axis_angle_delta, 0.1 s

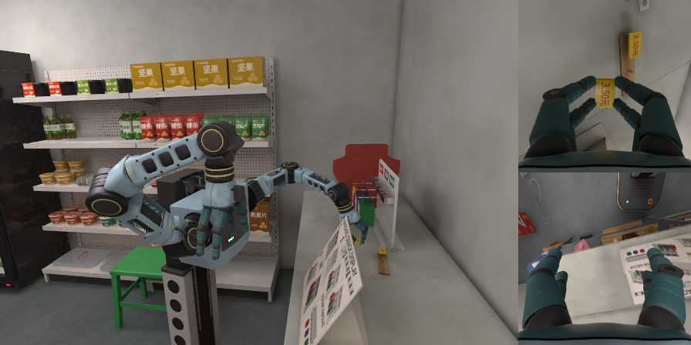R 302 -365 397, 0 0 -100, 0 100 0, 112, tips 19 -66 131, 19 66 131, -19 66 131, -19 -66 131. L 508 344 90, 40 -1 -92, 92 -6 40, 23, tips 19 20 131, 19 -19 131, -19 -19 131, -19 19 131. Base. Camera 638 -891 701, -41 88 -25, 91 41 -4

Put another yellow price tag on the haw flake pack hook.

right position: 0.0 0.0 0.0; rotation: -0.68 -0.73 -0.01 0.2; index: 0.0 0.0 0.0; middle: 0.0 0.0 0.0
left position: -4.2 5.1 1.2; rotation: -0.06 -0.97 0.23 20.0; gripper: 0.8; thumb: 0.0 -1.0 -0.3; index: 0.0 1.6 -0.6; middle: 0.0 1.7 -0.7; ring: 0.0 -1.6 -0.6
base: 0.0 0.0 0.0
